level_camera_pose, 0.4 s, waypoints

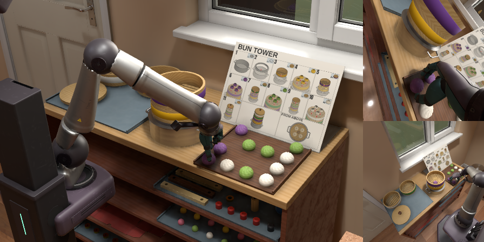R 43 997 1442, 9 100 0, -1 0 100, 53, tips 15 13 124, 24 81 125, 6 81 125, -9 40 66, -21 39 60. Base. Camera 1045, -2 52 86, 100 5 0
R511749610509600500499500600053t500500500i500500500m500500500r500500500l500500500 B500500500

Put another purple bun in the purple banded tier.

R511755610509600500499500600041t499505500i500493500m500495500
